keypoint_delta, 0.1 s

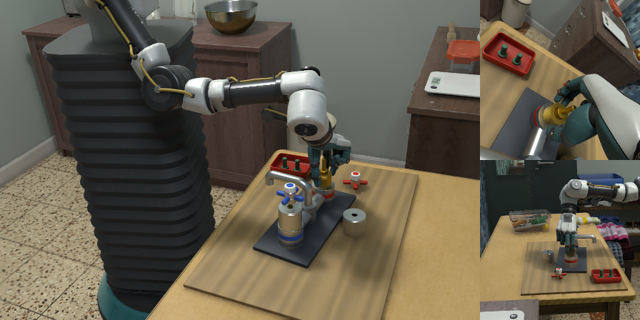R 151 592 939, 1 100 -1, 57 1 82, 42, tips 15 18 125, 24 75 126, 6 76 126, -10 40 66, -22 39 60. Base. Camera 682, -3 50 87, 100 7 0

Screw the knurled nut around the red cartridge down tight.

R501499499518501487481501514t500500500i500500500m500500500l501500499 B500500500
